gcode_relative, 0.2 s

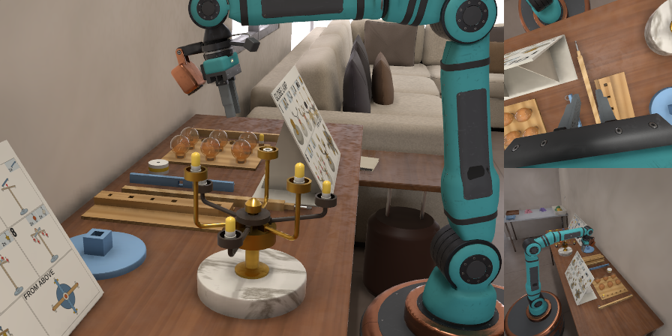R 563 302 233, -24 -5 -97, -21 98 1, 29. Base. Camera -48 1437 537, 42 -85 -32, -89 -45 2

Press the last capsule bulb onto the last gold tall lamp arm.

G91 G1 X15.2 Y-43.5 Z-9.5 A-0.1 B0.5 C0.3 S28.7
